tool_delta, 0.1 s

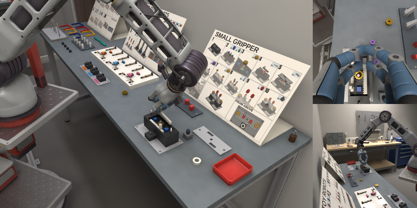R 8 511 749, -32 80 51, 83 -1 55, 0, tips 18 -4 145, 18 5 145, -18 7 146, -18 -10 146. Camera 619, 0 56 83, 100 0 0

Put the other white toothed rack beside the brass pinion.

R494501507500499500500t500519489i500473482m500469480r500531481
